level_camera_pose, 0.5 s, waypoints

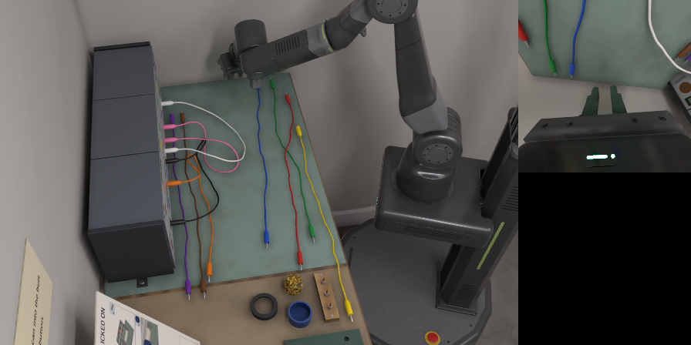R -76 1044 1235, -22 87 45, -89 0 -45, 21. Base. Camera 1130, -1 77 64, 100 1 0
R481761559478587545411500455021 B500500500

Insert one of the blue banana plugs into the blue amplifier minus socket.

R497769565499587550400500497021
